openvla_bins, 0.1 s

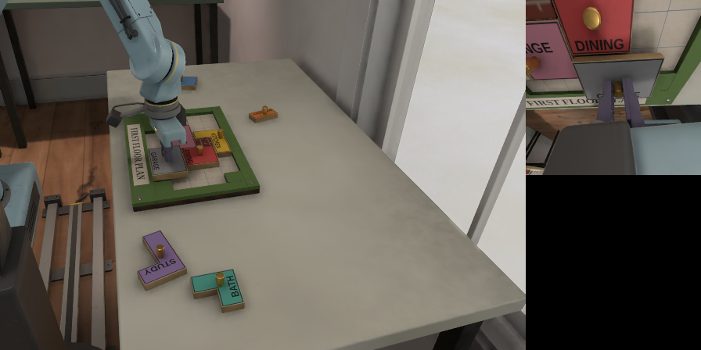R -199 -48 913, -4 83 56, 45 51 -73, 12. Base. Camera 537, 4 -82 -57

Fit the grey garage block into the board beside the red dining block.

128 129 129 128 128 128 1 128 128 128
